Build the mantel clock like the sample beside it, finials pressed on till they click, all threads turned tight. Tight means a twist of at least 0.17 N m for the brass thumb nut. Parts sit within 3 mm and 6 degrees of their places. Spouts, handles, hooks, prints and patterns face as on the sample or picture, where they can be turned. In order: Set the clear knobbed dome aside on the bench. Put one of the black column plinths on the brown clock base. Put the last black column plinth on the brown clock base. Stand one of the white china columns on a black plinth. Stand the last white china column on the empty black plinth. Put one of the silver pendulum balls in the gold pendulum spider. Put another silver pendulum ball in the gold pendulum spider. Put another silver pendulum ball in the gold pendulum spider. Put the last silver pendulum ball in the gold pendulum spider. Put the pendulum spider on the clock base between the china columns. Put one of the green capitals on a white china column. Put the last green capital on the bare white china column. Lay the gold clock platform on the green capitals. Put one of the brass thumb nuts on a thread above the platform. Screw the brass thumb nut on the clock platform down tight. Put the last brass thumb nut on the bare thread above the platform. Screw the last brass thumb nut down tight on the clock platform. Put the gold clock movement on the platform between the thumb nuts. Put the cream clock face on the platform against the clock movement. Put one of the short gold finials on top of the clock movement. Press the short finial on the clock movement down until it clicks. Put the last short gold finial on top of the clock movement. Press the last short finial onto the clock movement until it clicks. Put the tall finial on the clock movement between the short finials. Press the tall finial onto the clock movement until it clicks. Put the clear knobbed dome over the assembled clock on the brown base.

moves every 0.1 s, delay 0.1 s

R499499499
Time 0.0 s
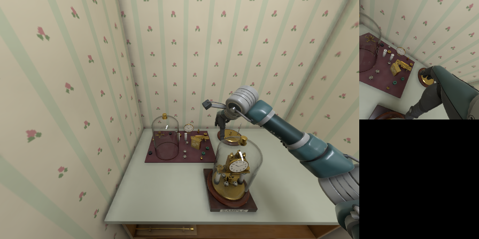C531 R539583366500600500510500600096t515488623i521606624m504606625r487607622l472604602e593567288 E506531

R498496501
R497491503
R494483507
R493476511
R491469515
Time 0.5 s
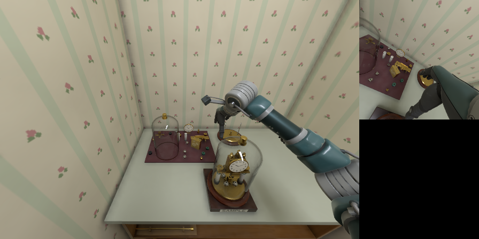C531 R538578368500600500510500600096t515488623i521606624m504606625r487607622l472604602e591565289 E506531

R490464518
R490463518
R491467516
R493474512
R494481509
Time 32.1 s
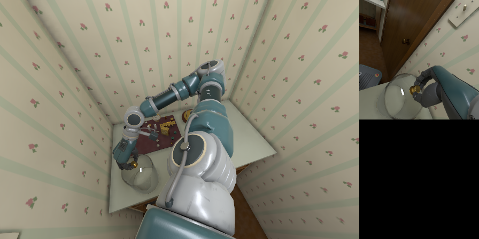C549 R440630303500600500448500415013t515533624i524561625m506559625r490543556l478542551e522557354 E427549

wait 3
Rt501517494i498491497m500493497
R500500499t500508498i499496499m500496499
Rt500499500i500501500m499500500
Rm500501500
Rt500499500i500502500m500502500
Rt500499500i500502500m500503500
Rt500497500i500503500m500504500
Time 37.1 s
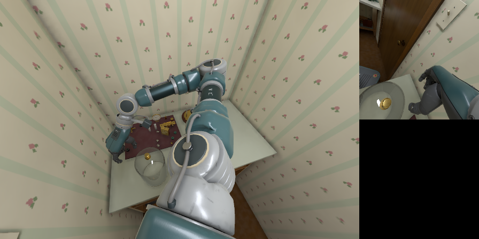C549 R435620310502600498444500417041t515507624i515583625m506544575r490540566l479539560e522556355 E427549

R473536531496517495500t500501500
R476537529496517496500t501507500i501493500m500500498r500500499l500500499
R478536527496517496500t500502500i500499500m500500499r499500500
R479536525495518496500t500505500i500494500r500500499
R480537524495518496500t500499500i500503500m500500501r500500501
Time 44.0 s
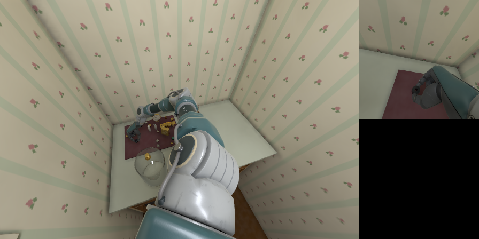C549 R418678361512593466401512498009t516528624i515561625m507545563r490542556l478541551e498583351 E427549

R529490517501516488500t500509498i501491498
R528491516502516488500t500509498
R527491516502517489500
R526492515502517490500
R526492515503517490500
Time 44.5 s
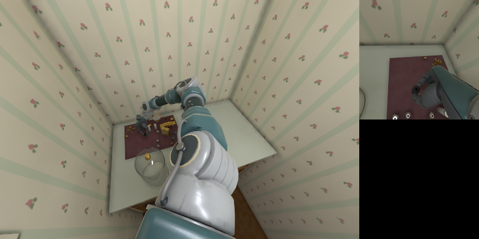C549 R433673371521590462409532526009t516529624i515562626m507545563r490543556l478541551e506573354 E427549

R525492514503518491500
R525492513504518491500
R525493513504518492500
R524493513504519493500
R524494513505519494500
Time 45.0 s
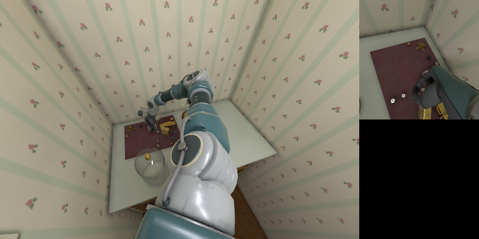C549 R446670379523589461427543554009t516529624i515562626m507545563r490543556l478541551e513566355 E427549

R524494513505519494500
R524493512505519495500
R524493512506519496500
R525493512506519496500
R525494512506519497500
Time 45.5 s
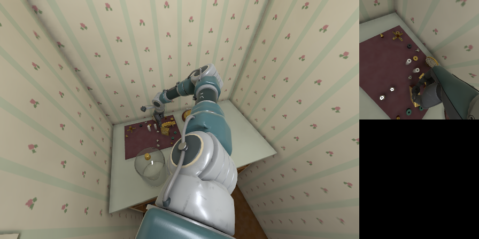C549 R457667387518591462454542578009t516529624i515562626m507545563r490543556l478541551e520561354 E427549

R524494512507519497500
R524494512507519498500
R524494512507519499500
R525494512507519499500
R525494512508519500500
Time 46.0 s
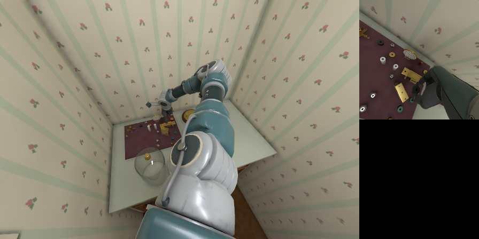C549 R469664394510594468484534593009t516529624i515562626m507545563r490543556l478541551e526557353 E427549

R526494512508519500500
R526494511508519501500
R526494512508518502500
R527495513508518502500
R527495513508518502500e509497497
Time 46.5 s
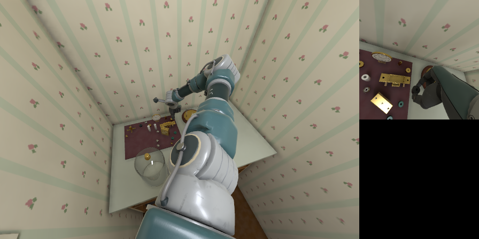C549 R481662402499598479516521597009t516529624i515562626m507545563r490543556l478541551e531552352 E427549

R527495513509518503500
R528494513509518504500
R530495514509518504500
R531495515509518504500
R531495516509517505500
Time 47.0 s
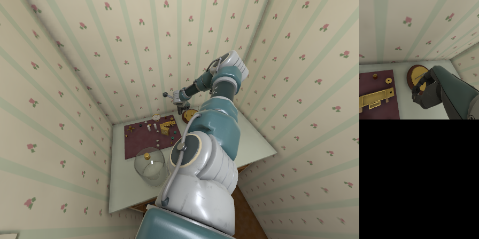C549 R495659410489599496545509589009t516529624i515562626m507545563r490543556l478541551e535549350 E427549

R533495517509517505500
R535496518510517506500
R537496519510517506500
R540496522509517506500
R542497524508515506500
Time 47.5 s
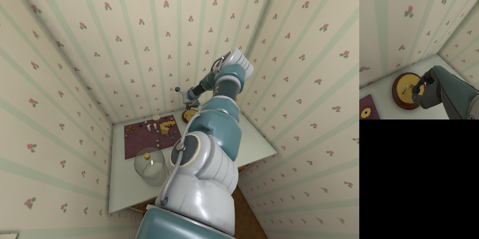C549 R512657421481597516569501573009t516529624i515562626m507545563r490543556l478541551e537547349 E427549

R542499524505509504500
R536501521
R526504516i502489496
R515505509t501511498i502487496
Rt500508498i501490497
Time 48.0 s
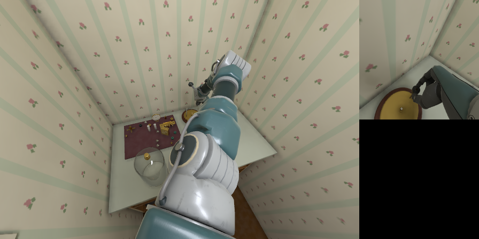C549 R530658433478594526578501562009t516529624i515561626m507545563r490543556l478541551e535549350 E427549

R501500499t500509498
hold
Rt501509498
hold
hold
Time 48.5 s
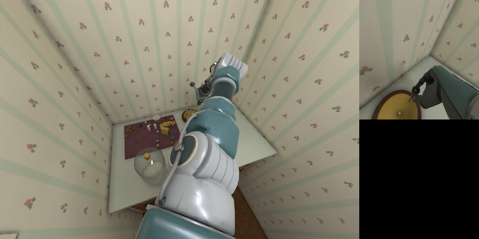C549 R532658434479594526578501562010t516528625i515561626m507545563r490543556l478541551e534551350 E427549

R499500497
hold
hold
hold
R500500497501501500500
R498500497502500500500
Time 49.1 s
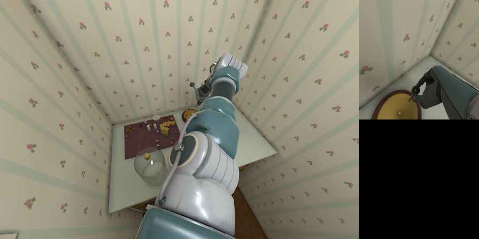C549 R532659434479594526578501562010t516528625i515561626m507545563r490543556l478541551e534551350 E427549

R497501497502500500500
R498501497
R499502497
R500503498
R500505498
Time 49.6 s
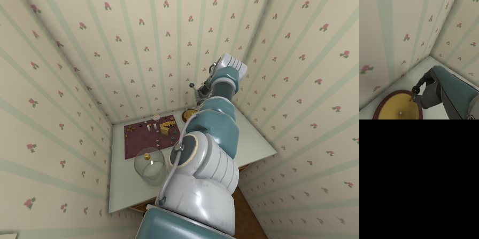C549 R531659434479594528578500562010t516528625i515561626m507545563r490543556l478541551e534551350 E427549

R500505498
R500505498
R500505498
R500505498
R500505498
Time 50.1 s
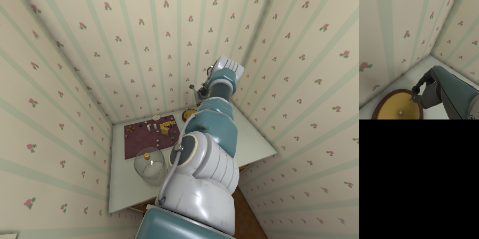C549 R531662434479594528578500562010t516528625i515561626m507545563r490543556l478541551e532553351 E427549

R500505498
hold
hold
hold
R500507497
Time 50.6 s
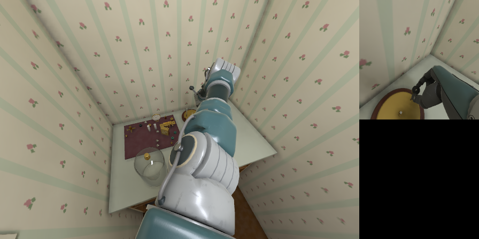C549 R531665434479594528578500562010t516528625i515561626m507545563r490543556l478541551e530555352 E427549

R500515498
R499523499
R499525499
R499527499
R499528499501500499500
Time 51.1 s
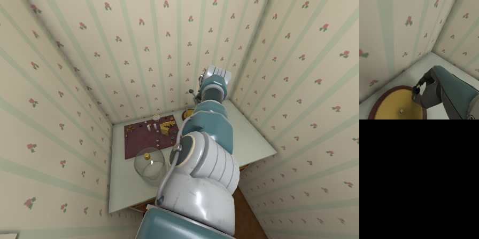C549 R531673434478594527578500562010t516528625i515561626m507545563r490543556l478541551e525562353 E427549

R499526499
R499523499t502512497i502490497e489534494
R500516499t502514496i502488496e494528494
R501510498t503516496i502487495e496520495
R500503498t504518495i502486495e496510497
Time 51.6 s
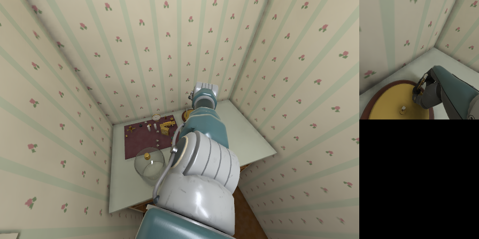C549 R532686434479594527578499562010t514528625i516560625m507545563r490543556l478541551e518577352 E427549

Rt504520494i502485494
Rt504521494i503484494
Rt504520494
R500499497
hold
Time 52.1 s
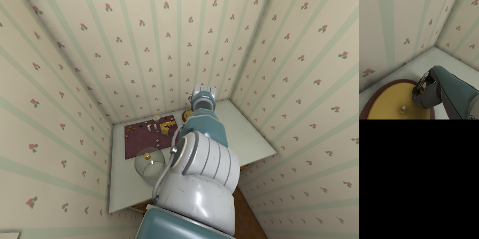C549 R532688434479594528578499562009t515528625i516559625m507545563r490543556l478541551e517579352 E427549

hold
hold
Rt503517495i502486495
Rt501507498i500494498
Rt500499500i500501500
Rt500499500
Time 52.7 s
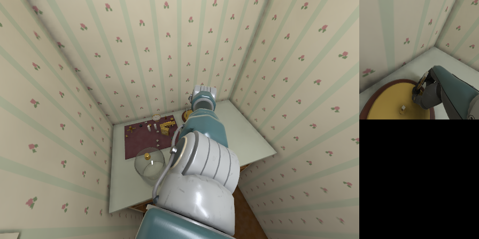C549 R532688434479594528578499562010t515527624i516560625m507545563r490543556l478541551e518579352 E427549

Rt500499500i500502500
Rt500498500i500502500
Rt500496500i500505500
Rt500494500i499508500m500501503r500498504l500499504
Rm500499507r500499504l500499503
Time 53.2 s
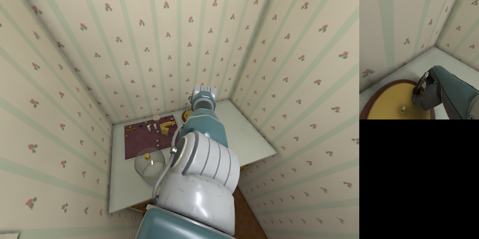C549 R532688434479594528578499562015t515524624i516564625m507545563r490543556l478541551e518579351 E427549

Rm500500506r500499507l501497504
Rm499499504r500499505l501498503
Rm499500502r500499505l501499503
Rm500500502r500500502
Rm500500502r500500502l500500502
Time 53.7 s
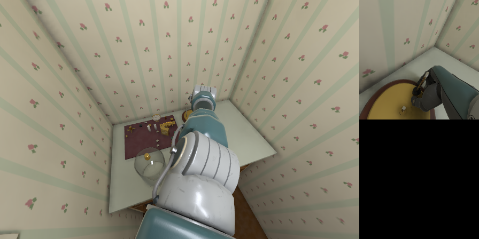C549 R532688434479594528578499562021t515521624i515570625m506544570r490540565l479539558e518579351 E427549

Rm500500502
R499498496t500495500i500503500m500500502
R499492496t500488500i500509500m500500502l501501501
R500484497t500486500i500510500
R501472497t500493500i500507500
R501463496t500501500m500499501
R501456495t500504500
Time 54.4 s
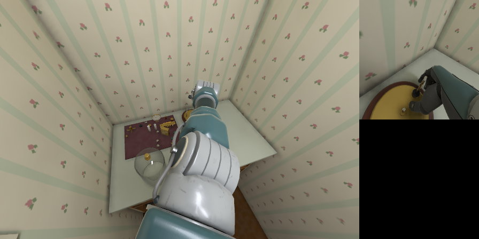C549 R531683434479594528578499562038t515509624i515580625m506544573r490540566l479539560e520573352 E427549

R501454495
R495455494499500501500
R487457493t500501500
R471467490500499500500
R457480487500497500500
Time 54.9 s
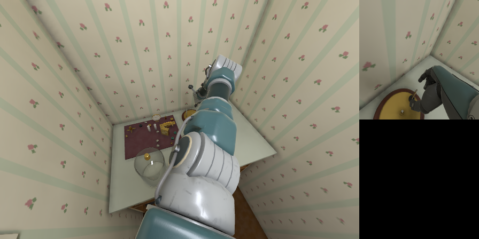C549 R529660433479594528579499562034t515513624i515580625m506543574r490540566l479539560e532551351 E427549

R447492485499495500500
R445498485499493500500
R444501485500491500500
R445502485500490501500
R445504485500489501500
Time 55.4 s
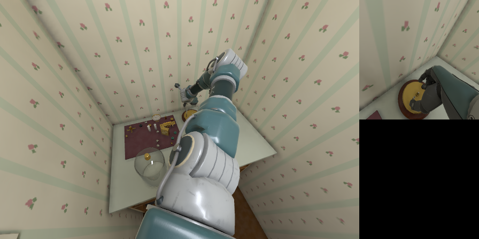C549 R504655427477594525572499569034t515513624i515580625m506543574r490540566l479539560e533549351 E427549

R446505485500489500500
R446506485500488500500
R446507485500488500500
R446509485500488501500
R446509486500488501500
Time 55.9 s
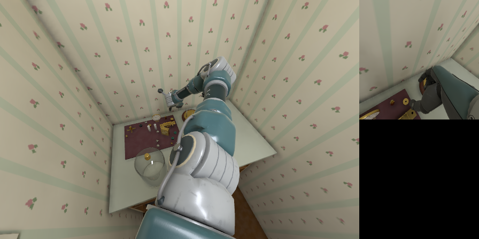C549 R476657419472594520557499582034t515513624i515580625m506543574r490540566l479539560e527556353 E427549

R447510486500488500500
R447511486500488500500
R448513486500488500500e469521503
R448514486500489500500
R448515487501490501500
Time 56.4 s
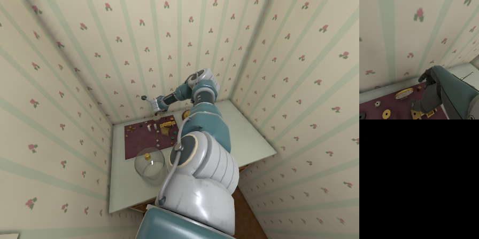C549 R449663412469594513539500592034t515513624i515580625m506543574r490540566l479539560e515566355 E427549

R450518486500490501500
R451521487500491500500
R452524487500492500500
R458527488500494500500
R468528490
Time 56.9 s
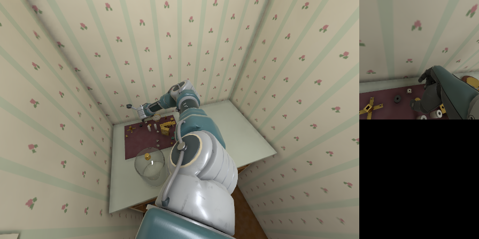C549 R423673406467594507523500597034t515513624i515580625m506543574r490540566l479539560e497579352 E427549

R480525493
R490521496501500501500
R497512498
hold
hold
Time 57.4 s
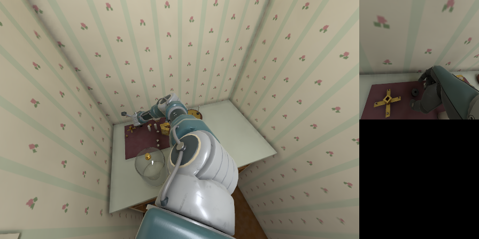C549 R413685403466594507520500598034t515513624i515580625m506543574r490540566l479539560e485589347 E427549

hold
hold
hold
R502498499
hold
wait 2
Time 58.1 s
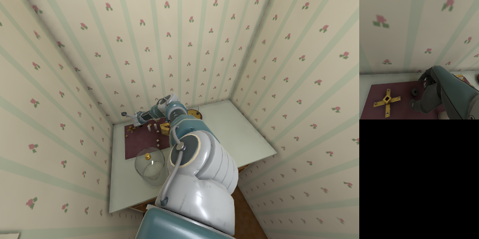C549 R413685403466594507520500598034t515513624i515580625m506543574r490540566l479539560e485589347 E427549

R501505499500500499500t500504500i500496500
R500511499t500505500i500495500
R500515499i500495500
R500513499t500504500i500495500
R501508498t500504500i500496500
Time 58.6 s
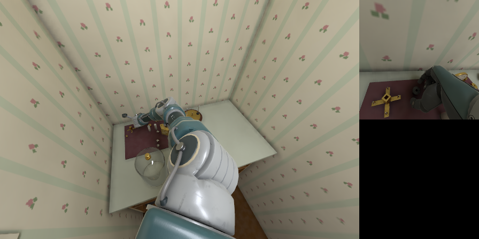C549 R413690403467594507520500598027t515518624i515575625m506543574r490540566l479539560e483592345 E427549

Ri500497500
Ri500497500
Rt500507499i501492499m500500498r500500498l500500499
Rt500504500i500497500m500501500r501500500l500499500
Rt500504500i500496500r501500500
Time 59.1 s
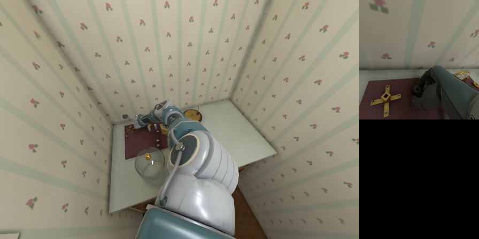C549 R413692403467594507520500598017t515524624i516568625m506543573r490540565l479539559e481594343 E427549

Rt499502500i499497500m500500501r500500501l500500501
Rt500503500i500496500
Rt500504500i500496500
Ri500496500
Rt500504500i500495500
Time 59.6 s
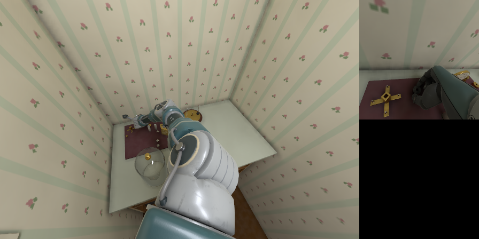C549 R413692403467594507520500598011t515528624i515564625m506543574r490540566l479539560e481594343 E427549

Rt500503499i500496499l500500499
Rt501510497i502490497m500500498r500500497l500500498
Rt501516495i502485494m500500497l501500497
Rt501516495i502485494m500500497r500500497
Rt501517495i502484494m500500497r500500497l501501497
Ri503485495m500500497r500500497
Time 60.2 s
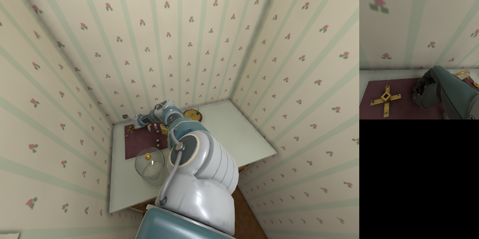C549 R413692403467594507520500598008t515529624i515561625m507543571r490540563l479539557e481594343 E427549

Rm500500497r500500497l501500498
Rt502517495m500500497r500500497l500500498
R501497499
R501491499m500500497r500501497l500500498e499494503
R502483499
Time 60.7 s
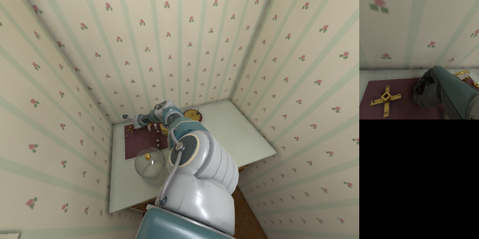C549 R413692403467594507520500598008t514530624i517562625m507544567r490540559l479540554e482594343 E427549

R507473499t503516495m500500497l500501498
R514465500500501500500
R525461503500504500500m500501498r499501499
R534462505500507500500
R541466507499509500500
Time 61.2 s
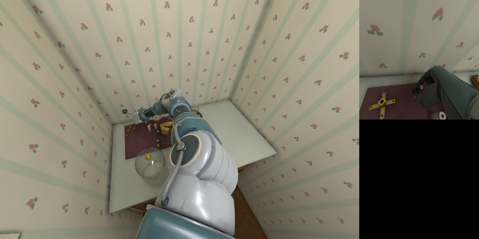C549 R418678404467594508522500597008t515530624i517562625m507544563r490541557l478541552e492583350 E427549

R545470508499510500500r500501499l500501499
R548475509500512500500
R549478509500513500500
R551481509499513499500
R552483509499514499500
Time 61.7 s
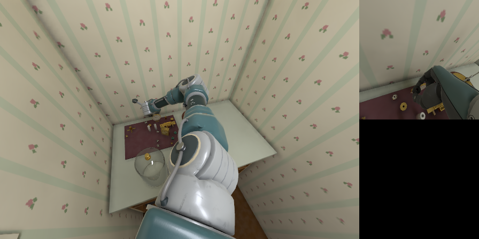C549 R440664410469594514541500591008t515530624i517562625m507545563r490542556l478542551e509571355 E427549

R552485510500514500500
R552486510500514500500
R552488510500514500500
R552490509500514500500
R552491510500513500500
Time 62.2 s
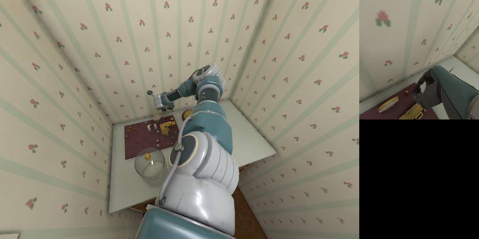C549 R467657416473594520562500579008t515530624i517562625m507545563r490542556l478542551e522560354 E427549

R553492510499512500500
R554495511499511500500
R553498510500509499500t503516495r500501500
R548500509500506499500e510494497
R541503508500504500500
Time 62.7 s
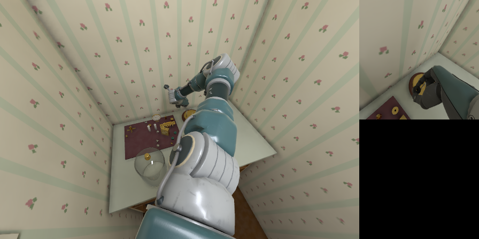C549 R493655422478594524576501565008t515530624i517562625m507545563r490543556l478542551e530552352 E427549

R529506506
R518508503
R508506500
hold
hold
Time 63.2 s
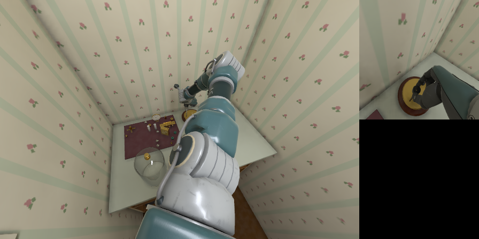C549 R507657426479594525578501562008t516530624i517562625m507545563r490543556l478542551e532550351 E427549

hold
hold
hold
R499500499
hold
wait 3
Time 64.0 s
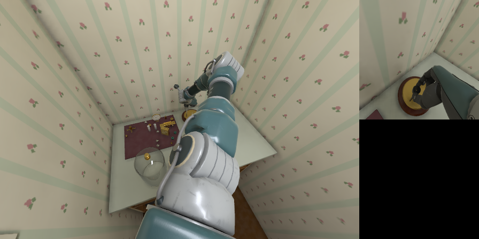C549 R507657426479594525578501562008t516530624i517562625m507545563r490543556l478542551e532550351 E427549

R500501497501500499500
R500503496
R500505496501500499500
R501504498
R501505499
R500505499
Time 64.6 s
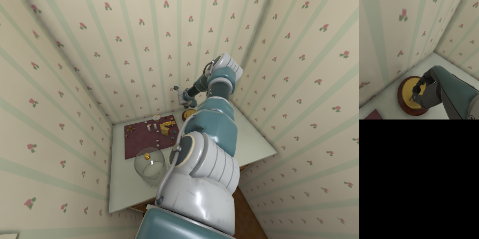C549 R507659425480594526578499562008t516530624i517562625m507545563r490543556l478542551e531552352 E427549

R500505498
R500505498
R500505498
R500505499t503516495
R500505499
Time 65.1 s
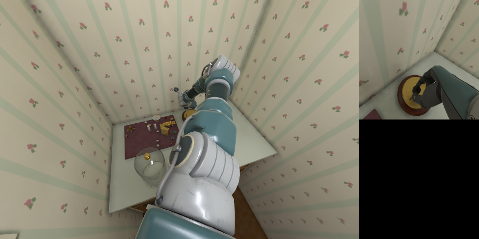C549 R507662425480594526578499562008t516530624i517562625m507545563r490543556l478542551e529554352 E427549

R500506499
R500504498
hold
hold
R501507499
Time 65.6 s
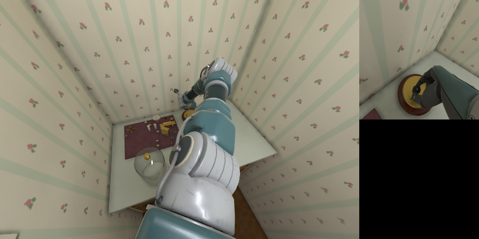C549 R506665425480594526578500562008t517530624i517562625m507545563r490543556l478542551e528555352 E427549

R501515499
R500523499501500500500
R500526499
R500528499
R500528499e480526501
